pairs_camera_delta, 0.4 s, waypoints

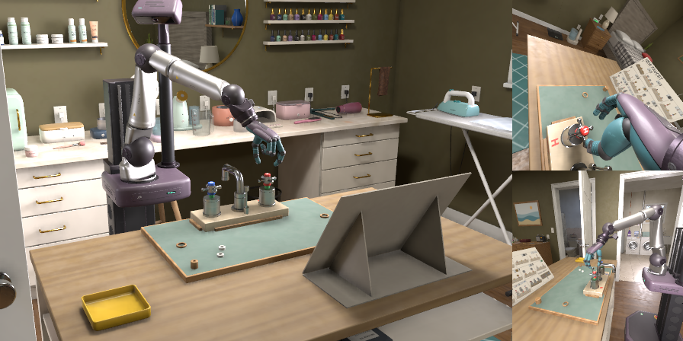R 37 -32 1795, -1 96 28, 96 9 -27, 46, tips 15 16 124, 23 77 126, 6 77 125, -10 40 66, -22 39 60. Base. Camera 674, 1 -96 -28

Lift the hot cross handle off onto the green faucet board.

position x=+1 y=+35 z=+9 rotation rx=+0.0 ry=+0.4 rz=+0.0 grip=+1 thumb thumb_x=+0 thumb_y=+0 thumb_z=+0 index index_x=+0 index_y=+0 index_z=+0 middle middle_x=+0 middle_y=+0 middle_z=+0 ring ring_x=+0 ring_y=+0 ring_z=+0 little little_x=+0 little_y=+0 little_z=+0
